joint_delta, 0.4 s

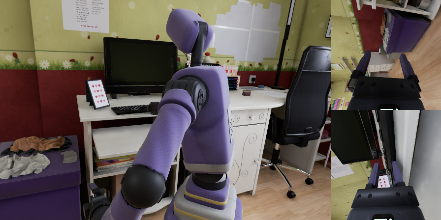R joints 17 60 -27 114 -23 -82 4, 415 -392 745, 63 -74 -23, -15 17 -97, 30. L joints 10 61 -55 84 37 42 97, 336 210 592, 77 -60 -19, -15 12 -98, 68. Torso joints 169. Camera -72 680 1062, 34 -90 -27, -93 -36 6

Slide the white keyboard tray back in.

R492507479552490447507470 L499502501504502499498500 T499
